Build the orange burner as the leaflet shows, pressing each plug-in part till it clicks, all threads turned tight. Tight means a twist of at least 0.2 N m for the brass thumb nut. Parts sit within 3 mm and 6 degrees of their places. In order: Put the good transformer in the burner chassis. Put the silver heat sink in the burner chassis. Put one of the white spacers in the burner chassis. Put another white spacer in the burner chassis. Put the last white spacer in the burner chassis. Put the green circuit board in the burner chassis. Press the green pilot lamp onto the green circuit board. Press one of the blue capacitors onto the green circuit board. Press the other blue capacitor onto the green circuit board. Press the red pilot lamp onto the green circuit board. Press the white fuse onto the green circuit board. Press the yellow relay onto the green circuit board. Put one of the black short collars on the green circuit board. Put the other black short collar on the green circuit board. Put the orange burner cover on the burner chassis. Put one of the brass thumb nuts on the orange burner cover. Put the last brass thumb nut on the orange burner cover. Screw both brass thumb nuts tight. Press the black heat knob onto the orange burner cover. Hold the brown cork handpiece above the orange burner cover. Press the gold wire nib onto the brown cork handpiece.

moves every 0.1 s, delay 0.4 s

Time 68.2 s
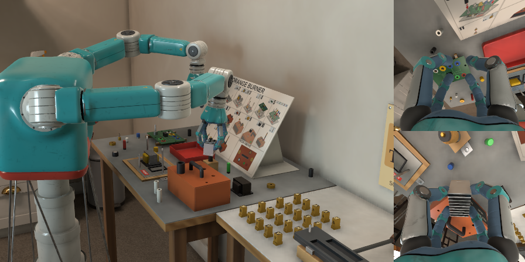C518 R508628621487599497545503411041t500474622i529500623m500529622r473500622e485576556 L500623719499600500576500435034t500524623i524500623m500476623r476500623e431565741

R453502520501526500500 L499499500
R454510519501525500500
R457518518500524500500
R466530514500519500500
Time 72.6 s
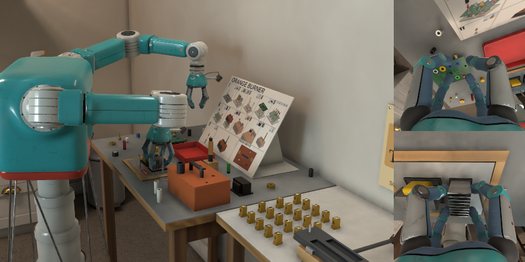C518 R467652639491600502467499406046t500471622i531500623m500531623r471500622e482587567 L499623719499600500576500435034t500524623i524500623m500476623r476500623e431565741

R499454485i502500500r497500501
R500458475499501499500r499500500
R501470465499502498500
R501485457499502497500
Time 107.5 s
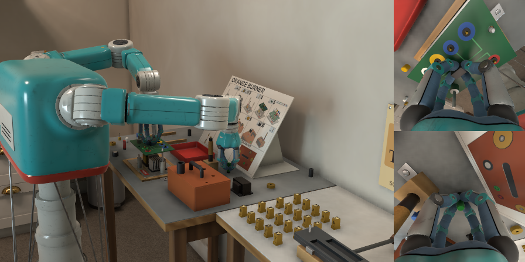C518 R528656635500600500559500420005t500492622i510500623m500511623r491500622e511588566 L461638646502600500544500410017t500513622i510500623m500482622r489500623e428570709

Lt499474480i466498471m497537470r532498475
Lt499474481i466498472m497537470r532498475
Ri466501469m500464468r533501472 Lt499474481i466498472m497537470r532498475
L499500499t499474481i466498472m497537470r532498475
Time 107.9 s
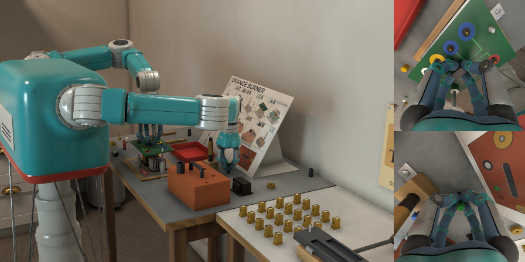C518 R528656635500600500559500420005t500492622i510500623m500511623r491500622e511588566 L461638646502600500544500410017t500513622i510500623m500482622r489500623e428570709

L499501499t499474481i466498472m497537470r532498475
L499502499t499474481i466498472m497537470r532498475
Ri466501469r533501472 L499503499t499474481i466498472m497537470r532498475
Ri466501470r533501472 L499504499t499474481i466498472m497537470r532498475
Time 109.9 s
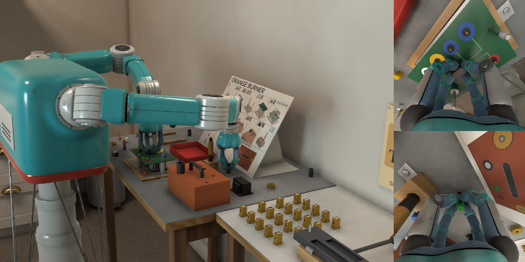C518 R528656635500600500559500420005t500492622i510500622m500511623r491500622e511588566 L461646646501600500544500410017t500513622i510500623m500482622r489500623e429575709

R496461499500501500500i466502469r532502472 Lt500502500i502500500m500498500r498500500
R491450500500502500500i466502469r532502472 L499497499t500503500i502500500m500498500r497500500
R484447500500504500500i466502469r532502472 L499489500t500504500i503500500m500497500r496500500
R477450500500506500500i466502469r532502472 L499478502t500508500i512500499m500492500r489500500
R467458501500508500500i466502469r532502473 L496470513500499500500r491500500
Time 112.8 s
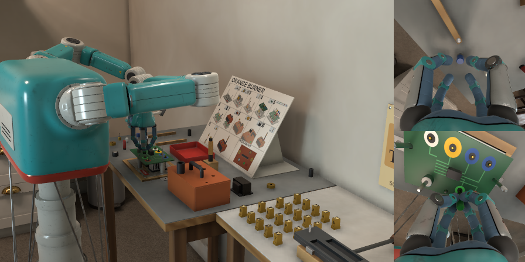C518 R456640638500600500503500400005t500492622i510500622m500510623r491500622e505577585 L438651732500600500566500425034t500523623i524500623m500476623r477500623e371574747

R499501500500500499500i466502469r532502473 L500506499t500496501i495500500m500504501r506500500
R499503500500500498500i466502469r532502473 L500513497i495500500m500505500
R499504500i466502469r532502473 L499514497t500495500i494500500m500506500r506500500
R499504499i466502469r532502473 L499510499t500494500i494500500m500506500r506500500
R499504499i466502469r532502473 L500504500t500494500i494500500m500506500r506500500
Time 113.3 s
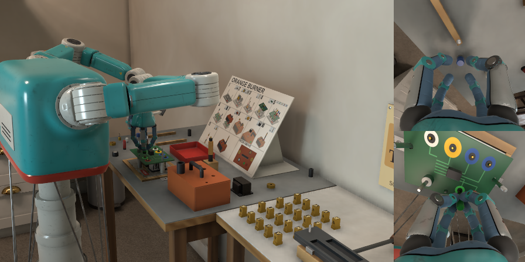C518 R456640638500600500503500400005t500492622i510500622m500510623r491500622e505577586 L438652732500600500566500425033t500523623i523500623m500477623r478500623e371574747

R499503500i466502469r532502473 Lt500494500i494500500m500506500r506500500
R499503500i466502469r532502473 L499499499t500494499i494500499m500506499r506500499
R499504499i466502469r532502473 Lt500494499i494500499m500506499r506500499
R499505499i466502470r532502474 Lt500496498i493500497m500506497r507500497
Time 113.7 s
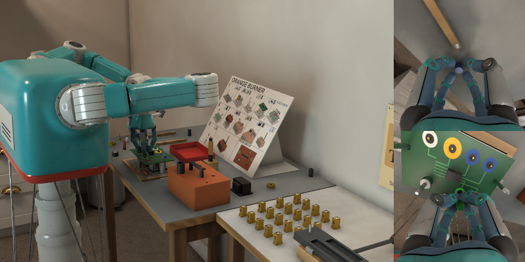C518 R456642638502600500503499400005t500492622i510500622m500510623r491500622e504578586 L438657731500600500566500425020t500516624i516500624m500483624r484500624e373577747

R499507499i466502470r532502474 Lt500486492i479500487m500521487r521500487
R500509499i466502470r532502474 Lt500477484i467500474m500532475r533500474
R500511499t500524481m500465470r533500470 Lt500474480i464500468m500536469r536500467
Lm500535470r536500468
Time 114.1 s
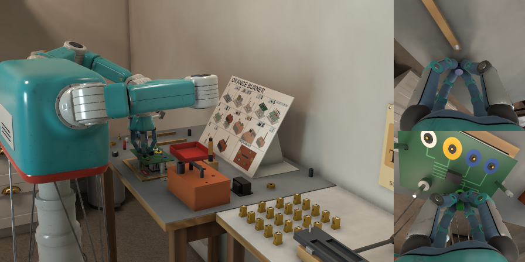C518 R456643638502600500503500400005t500492622i509500622m500510622r491500622e504579586 L438657731500600500566500425012t500512624i513500624m500487624r488500624e373577747

Li465500470r535500469
Lt500476482
hold
hold
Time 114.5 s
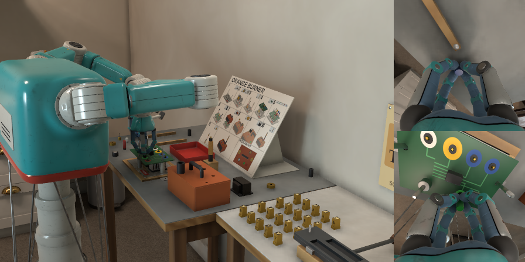C518 R456644638502600500503500400005t500493622i509500622m500511622r491500622e504579586 L438657731500600500566500425008t500510622i511500623m500489623r490500623e373577747

hold
L501499501
hold
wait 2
R500503499t500514491i479500486m500478486r521500486 L503491493500502500500
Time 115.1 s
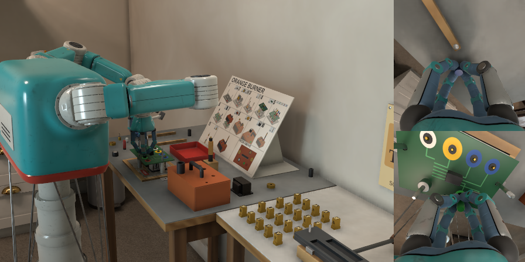C518 R456644638502600500503500400005t500493621i509500622m500511622r492500621e504579586 L438657731500600500566500425008t500510622i511500623m500489623r490500623e373577747

R500497499t500501499i497500499m500497499r502500499 L506483483500506500500
R499497499t500499500i501500500m500501500r499500500 L511477469500511500500
R499496499t500498500i502500500m500502500r498500500 L514475459500514500500
R500489499500501500500t500498499i503500499m500503499r498500499e500498500 L516475454500516500500e530490492
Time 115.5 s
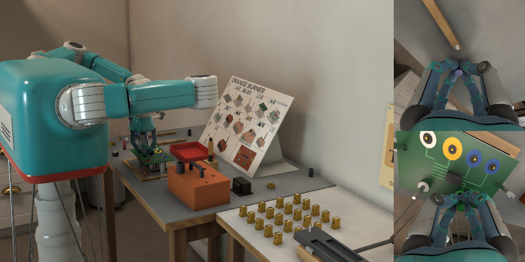C518 R456643638502600500503500400005t500493622i510500622m500511623r491500622e504579586 L438656730500600500565500424008t500510622i511500623m500489623r490500623e373577747

R504479498500504500500t500493499i506500499m500507499r493500499e502489495 L516478453500517500500
R516473495501511500500t500487500i511500499m500511500r488500500 L516480452500517500500
R528472493501519500500t500487501i510500501m500509501r488500501 L517480451500517500500
R536482490500525501500t500492501r492500501 L517482450500517500500
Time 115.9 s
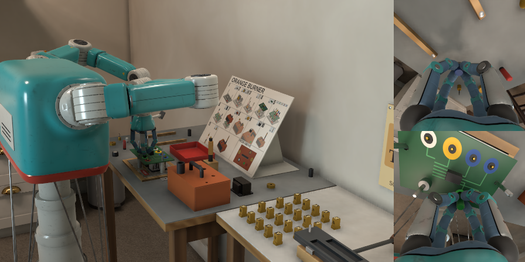C518 R456641638502600499502499400011t500489622i513500623m500514623r489500622e504578586 L445646714500600500549500413008t500510622i511500623m500489623r490500623e382573744

R541491490500528501500 L517483451500517500500
R542500489500529500500 L517485451500517500500
R542506489500529500500 L517486450500518500500
R542511490500528500500 L518488450500518500500
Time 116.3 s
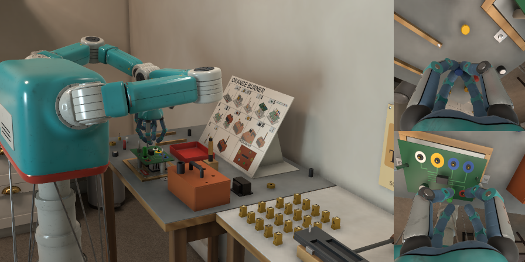C518 R467631636501600500476500403033t500476623i522500623m500523623r477500622e508572576 L453638693500600500524500403008t500510622i511500623m500489623r490500623e398570738

R542515490500528500500 L518491450500518500500
R540520490501527500500 L517496449499518500500
R536524491501525500500 L517501450499517499500
R527526493500519500500 L514511460500514499500
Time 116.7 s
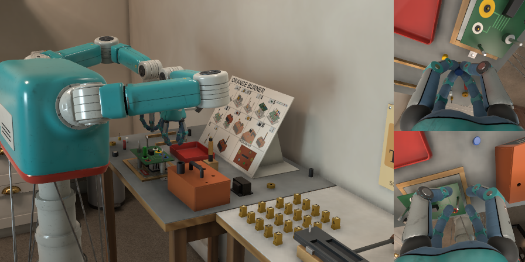C518 R486634631500600499437500423034t500476623i523500623m500524623r476500623e511573564 L461633671500600500497500400008t500510622i511500623m500489623r490500623e415569725

R517525496500512500500 L509518472500510500500
R508520499501506500500 L504519485500505500500
R502514500 L501515495
R500507499500500499500 L499508499
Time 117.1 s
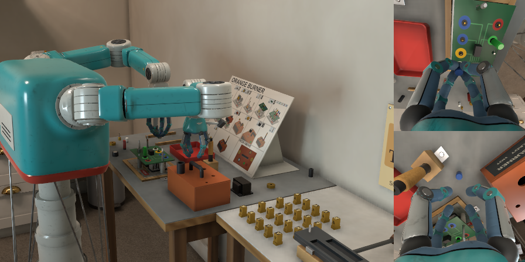C518 R503646627500600499412499452034t500476623i523500623m500524623r476500623e512579557 L470635649500600500471500404008t500510622i511500623m500489623r490500623e428571709

L499502500
hold
R499498500500500500500
hold
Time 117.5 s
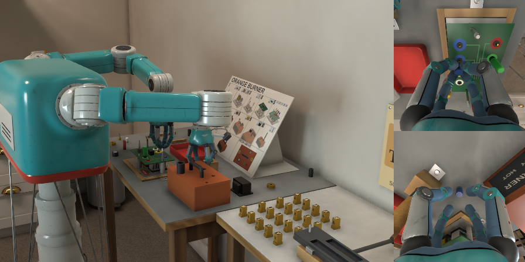C518 R505652627500600500410500456034t500476623i523500623m500524623r476500623e512583556 L470641647500600500468500405008t500510622i511500623m500489623r490500623e431575705

hold
hold
L498499499
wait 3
R498507500t500504500i495500500m500495500r504500500 L499501500501500500500
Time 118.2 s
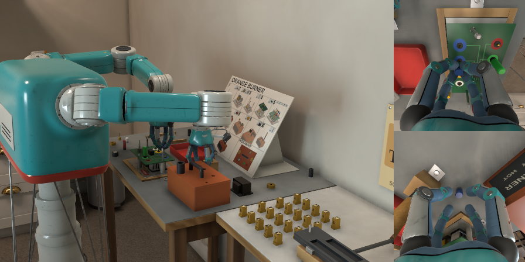C518 R505652627500600500410500456034t500476623i523500623m500524623r476500623e512583556 L470641646500600500468500405008t500510622i511500623m500489623r490500623e431575705

R497515500 L499503500
R498514500i495500500m500495500 L499503499
R499509500t500504501i495500500m500495500r504500501 L499503499
R499504500t500504501i495500500m500495500r504500501 L499503499
R499501499t500505500i495500500m500495500r504500500 L499503499
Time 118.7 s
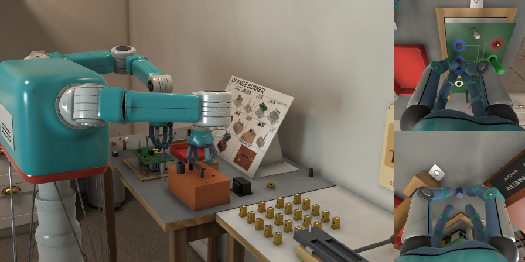C518 R504654627500600500410500456031t500478623i522500623m500522623r477500623e512585557 L470642647500600501468501405008t500510622i511500623m500489623r490500623e431576705

Rt500506500i494500500m500494500r506500500 L500504500
Rt500506500i494500500m500494500r506500500 L500505500
Rt500505500i494500500m500494500r505500500 L499505500
Rt500501499i494500499m500498499r506500499 L499507500
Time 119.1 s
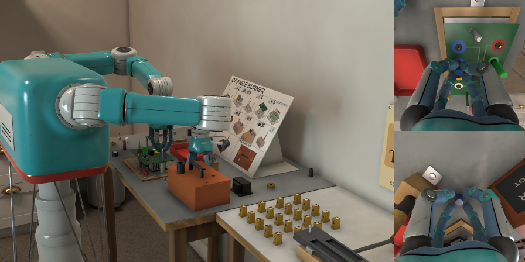C518 R504658627500600500410500455021t500482624i516500623m500516623r482500624e512587557 L470644646500600501468501405008t500510622i511500623m500489623r490500623e431577705

Rt500507496i491500495m500490495r509500495 L499509500501500500500
Rt500517490i477500484m500476484r523500485 L499511500
Rt500525482i467500471m500466472r534500472
Rt500527480i465500468m500464468r536500469
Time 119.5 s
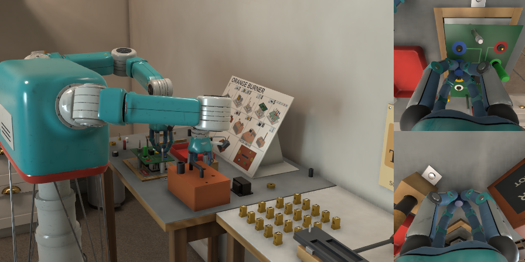C518 R504658627500600500410500456012t500487624i512500624m500512624r486500624e512587557 L470645646500600501468501405008t500510622i511500623m500489622r490500623e431577705

Rt500526481i466500470m500466470r535500470
Ri467500471
hold
hold
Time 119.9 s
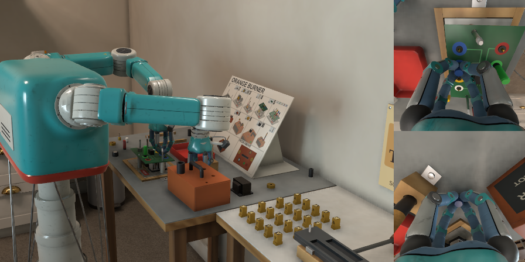C518 R504658627500600500410500456008t500489623i509500622m500510623r488500623e512587557 L470645646501600501468502405008t500510622i511500622m500489622r490500622e431577705

R501499500
R502499501
hold
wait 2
L498512500t500468470i458500452m500542453r542500451
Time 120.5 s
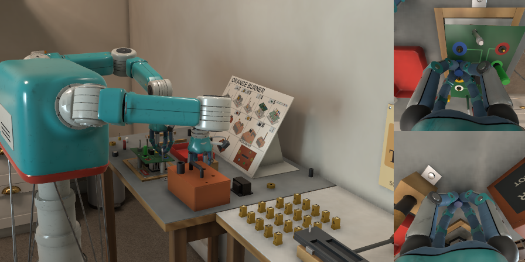C518 R504658627500600500410500456008t500489623i509500622m500510622r488500623e512587557 L470645646501600502468502405008t500510622i511500622m500489622r490500622e431577705

L498514500t500466467i457500447m500543448r543500446
L498514500i457500446m500543447
hold
hold
L498504500t500480486i471500478m500529478r529500478
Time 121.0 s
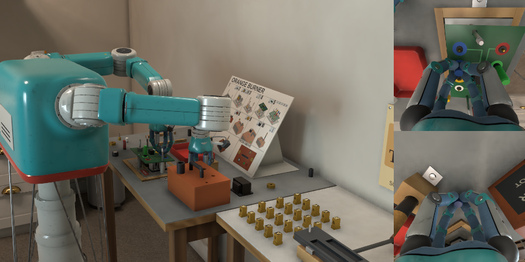C518 R504658627500600500410500456008t500489623i509500622m500510622r488500623e512587557 L470645646501600501468502405007t500509621i511500622m500489622r490500622e431577705

L498497500t500500501i499500500m500501500r501500500e500496500
Re500496501 L499496500t500501500i501500500m500499500r499500500e500495501
R498497500 L498495500t500502500i502500500m500498500r498500500e500496500
R495489501500498500500 L497487502500499500500t500503499i502500499m500497499r498500499
R491480503500496500500 L494478507500496500500t500508499i507500499m500493499r492500499
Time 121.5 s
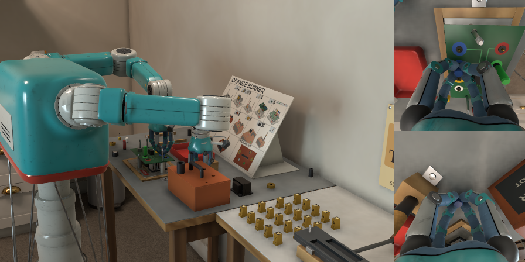C518 R504658627500600500410500456008t500489623i509500622m500510622r488500623e512587557 L470645646501600501468502405008t500510622i511500622m500489622r490500622e431577705

R481472506500491500500 L485472518500489500500t500510500i509500500m500492500r490500500
R472468510500487500500 L474472530500482500500t500507501r492500501
R467467512500484500500 L468479538499477500500i504500501m500496501
R465470513500483500500 L466488540499475500500
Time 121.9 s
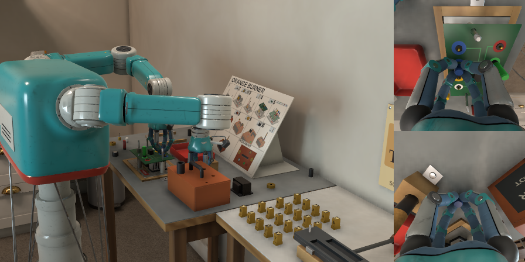C518 R503655628500600500411500454008t500489623i509500622m500510622r488500623e512584558 L469641647500600501470501405015t500514622i514500623m500485622r487500623e430573706

R462475514500482500500i467499472m499466471r535499469 L466495541500475500500
R461480514500481500500 L466500541500475500500
R467494512500484500500 L465505541500475500500
R475507509500488500500 L466509541500475501500e454499530
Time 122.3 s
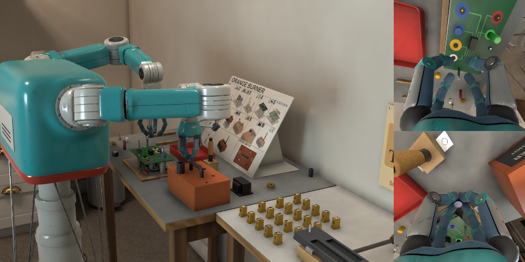C518 R491642632500600500423500437008t500489623i509500622m500510622r488500623e511577565 L458631661500600500498500400030t500522623i522500623m500478623r478500623e417567723

R486513505500493500500i467499472m499467472r535499470 L467514539500476501500
R495513501i467499472m499467472r535499470 L469518537500477500500
R499508500i467499472m499467471r535499469 L475522530500481500500
Ri467499472m499466471r535499469 L482523521500487500500
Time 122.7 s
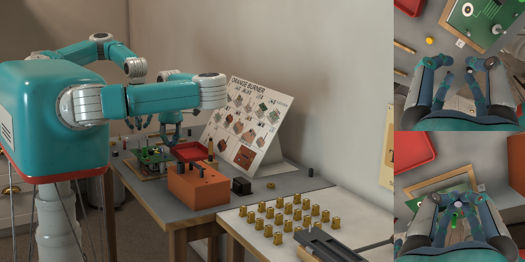C518 R476637638500600500441500419008t500489623i509500622m500510622r488500623e509576575 L443632679500600500536500407030t500522623i522500623m500478623r478500623e398566737

R500499499i467499472m499467471r535499469 L490521511500493500500
Ri467499472m499467471r535499469 L496516504
Ri467499472m499467471r535499469 L500508500
Ri467499472m499467472r535499470 L500502499
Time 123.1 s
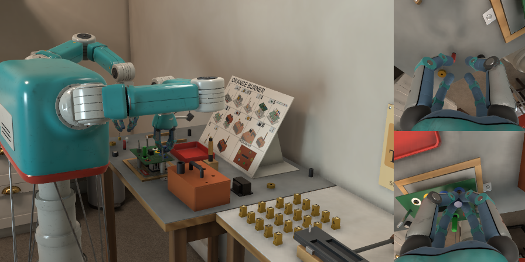C518 R474642639500600500445500417008t500489623i509500622m500510622r488500623e508579576 L430643694500600500565500424030t500522623i522500623m500478623r478500623e381570744

Ri467499472m499467472r535499470
Ri467499472m499467472r535499469
Ri467499472m499467472r535499469
Ri467499472m498467472r535499469
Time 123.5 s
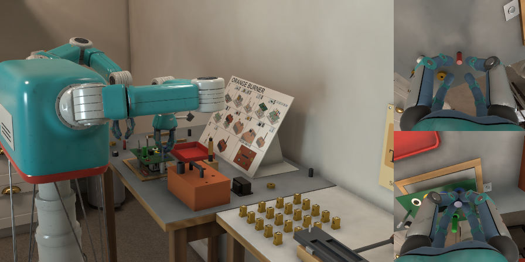C518 R474642639500600500445500417008t500489623i509500622m500510622r488500623e509579576 L429647696500600500566500425030t500522623i522500623m500478623r478500623e380573745

Ri467499472m498467472r535499469
Ri467499472m498467472r535499469
R498499499i467499472m498467472r535499469
Ri467498472m498467472r535499469
Rt499526481i467498472m498467472r535499469
Rt499526481i467498472m498467472r535498469
R500499500t499526481i467498472m498467472r535498469 L500501500t500495500i495500500m500505500r505500500
R500501499t499526481i467498472m498467472r535498469 L500506500
R500503499t499526481i467498472m498467472r535498469 L500512500t500495500i495500500r505500500
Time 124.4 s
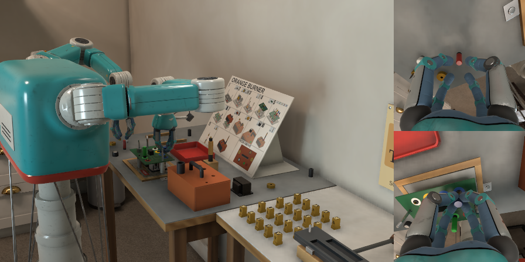C518 R473642639500600500444500417008t500489623i509500622m500510622r488500623e509579576 L429647695500600500566500425030t500522623i522500623m500478623r478500623e381573745

R500504499t499526481i467498472m498467472r535498469 L500517500t500495500i495500500m500505500r506500500
R499503499t499526481i467498472m498467472r535498469 L500515500t500495500i495500500m500505500r505500500
R499503500t499526481i467498472m498467472r535498469 L499510499t500495500i495500500m500505500r506500500
R499504500t499526481i467498472m498467472r535498469 L499505499t500495500i495500500m500505500r506500500
R500504499t499526481i467498473m498467472r535498469 Lt500495500i495500500m500505500r506500500
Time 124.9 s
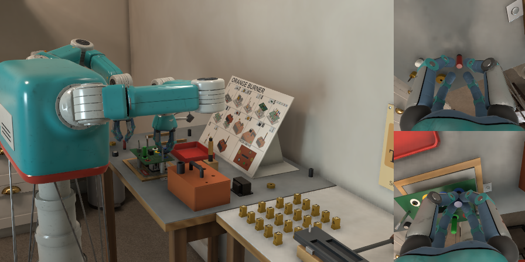C518 R474643639500600500444500417008t500489623i509500622m500510622r488500623e509579576 L429652696500600500566500425021t500517623i518500623m500482623r483500623e382576745

R500504499t499526481i467498473m498467472r535498469 Lt500495500i494500500m500505500r506500500
R499506499i467498472m498467472r535498469 Lt500495497i492500496m500508496r508500495
R499508499i467498472m498467472r535498469 Lt500486490i478500485m500522485r522500484
R499509499t499526481i467498473m498467473r535498470 Lt500477482i467500472m500533472r533500471
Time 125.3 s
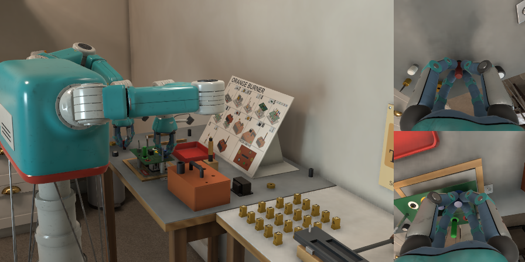C518 R474645639500600500444500417008t500489623i509500622m500510622r488500623e509580576 L429656696500600500566500425010t500511623i513500624m500487623r489500624e382578745

R499509499i466500470m500466470r534500471 Lt500475480i465500468m500535469r535500468
Lt500477482i466500469m500534470r534500470
Lr533500471
hold
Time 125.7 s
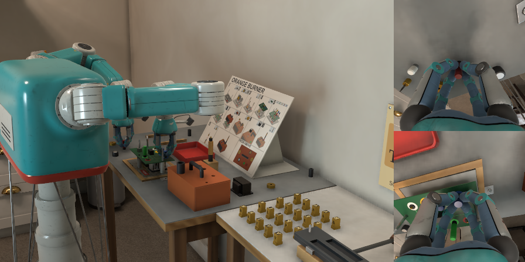C518 R474645639500600501444501417008t500489623i509500622m500510622r488500622e509581576 L429656695500600500566500425006t500509622i511500623m500489623r491500623e382578745

Lt500478483
hold
hold
L501499501
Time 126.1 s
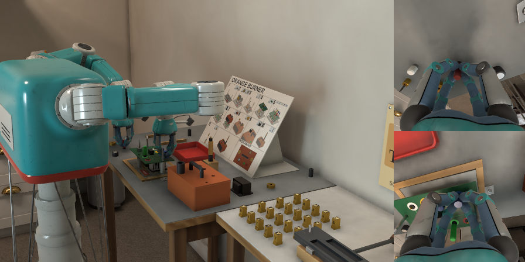C518 R474645639500600501445501417008t500489623i509500622m500510622r488500622e509581576 L429656695500600500566500425005t500508622i510500623m500489623r492500622e382578745

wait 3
R499502499t500514492i480500488m500480488r520500488
R499497499t500501500i499500500m500499500r501500500
R499497499t500499500i501500500m500501500r499500500
R499497499t500498499i502500499m500502499r498500499 Lm500534469
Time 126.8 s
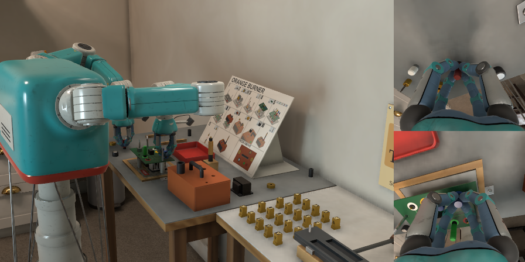C518 R474645639500600501445501417008t500489623i509500622m500510622r488500622e509581576 L429656696500600500566500425005t500508622i510500623m500489623r492500622e382578745

R499496500t500497499i503500499m500503499r497500499
R500494500t500492499i509500499m500508499r493500499
R499490500t500483500i518500500m500518500r483500500
R499488499t500477501i525500501m500524501r477500501
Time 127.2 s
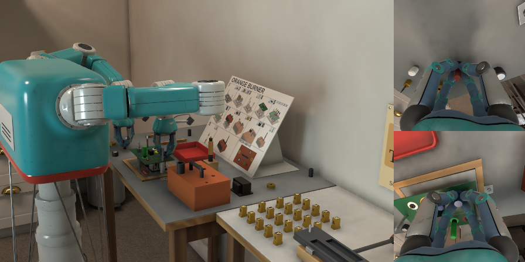C518 R474645639500600500445500417013t500486623i512500623m500512623r485500623e509580576 L429656696500600500566500425005t500508622i510500623m500490623r492500622e382578745

R499487499t500474501i528500501m500528501r473500501
R500487500t500473500i530500500m500529500r471500500 Lt500478484i465499469r532499472
R502488501t500473500i530500500m500530500r471500500
R503489502t500472500i530500500m500530500r471500500
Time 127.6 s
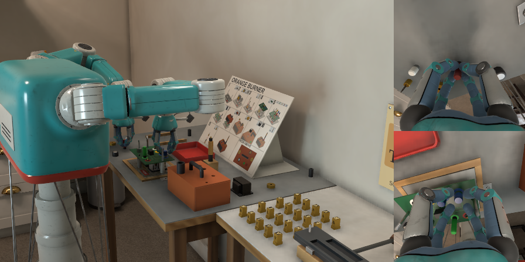C518 R474641639500600500445500417041t500471623i526500623m500526623r472500623e509579576 L429656696500600500566500425005t500508622i510500623m500490623r492500622e382578745

R504490504500502500500i522500499m500522499
R506492506500503500500t500489499i512500499 L500497498
R507494506500505500500t500497499 L501490493500502500500e506493498
R507496506500506500500 L502482485500505500500e512488496
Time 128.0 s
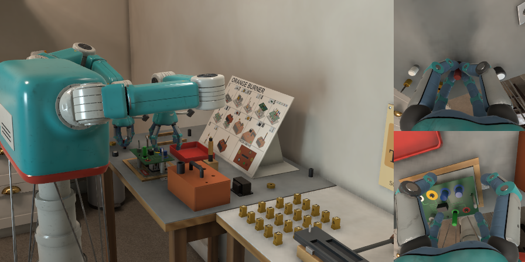C518 R475636639500600500444500417118t500433624i565500624m500565624r434500624e509576576 L429656696500600500566500425005t500508622i510500623m500490623r492500622e382578745

R506497505500507500500m500501500e499498503 L504475471500510500500
R505499504500507500500e499497502 L507471461500514500500i465499468m501535468r532499472
R505498504500507499500 L510470457500516500500
R504500504500507500500 L512472455500518500500
